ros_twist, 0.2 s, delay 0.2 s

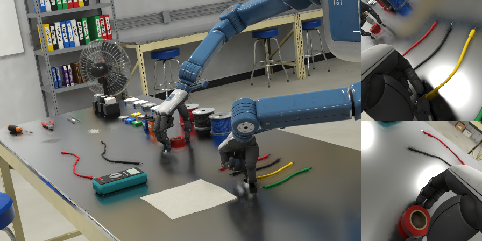R 665 -491 921, 1 7 -100, 100 1 1, 75, tips 21 18 177, 34 112 178, 9 115 177, -14 57 94, -30 56 84. L 715 71 897, 0 0 -100, 36 93 0, 2, tips 25 -49 155, 26 -83 156, 9 -62 105, -14 -57 94, -30 -56 85. Camera 1664 1466 1547, -45 -86 -25, -86 49 -13

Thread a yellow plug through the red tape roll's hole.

right_twist: {linear: {x: 0.000, y: 0.000, z: 0.000}, angular: {x: 0.00, y: 0.00, z: 0.00}}
right_gripper: {position: 0.062}
right_thumb: {thumb_x: 0.001, thumb_y: 0.012, thumb_z: 0.000}
right_index: {index_x: 0.000, index_y: -0.014, index_z: 0.000}
right_middle: {middle_x: 0.000, middle_y: -0.009, middle_z: 0.002}
right_ring: {ring_x: 0.000, ring_y: 0.000, ring_z: 0.000}
right_little: {little_x: 0.000, little_y: 0.000, little_z: 0.000}
left_twist: {linear: {x: 0.000, y: 0.000, z: 0.000}, angular: {x: 0.00, y: 0.00, z: 0.00}}
left_gripper: {position: 0.000}
left_thumb: {thumb_x: 0.000, thumb_y: -0.008, thumb_z: 0.000}
left_index: {index_x: 0.000, index_y: 0.012, index_z: 0.001}
left_middle: {middle_x: 0.000, middle_y: 0.000, middle_z: 0.000}
left_ring: {ring_x: 0.000, ring_y: 0.000, ring_z: 0.000}
left_little: {little_x: 0.000, little_y: 0.000, little_z: 0.000}
